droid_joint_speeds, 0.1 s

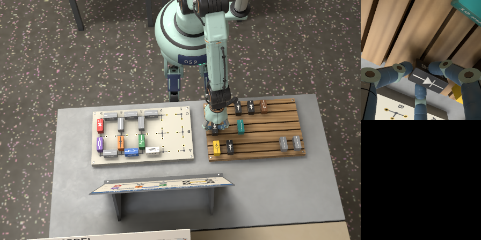R joints -7 30 119 -3 23 9, 396 54 830, -1 0 -100, 100 0 -1, 27, tips 0 -22 146, 19 11 146, -19 11 146. Torso joints 270. Base. Camera 1230 -128 2478, -46 2 -89, 7 100 -1

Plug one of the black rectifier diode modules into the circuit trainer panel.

[0.08, -0.29, 0.01, 0.05, 0.28, -0.13, 0.93, 0.000, 0.010, -0.006, -0.014, -0.009, -0.005, 0.009, -0.005, -0.006, 0.000, 0.000, 0.000, 0.00]
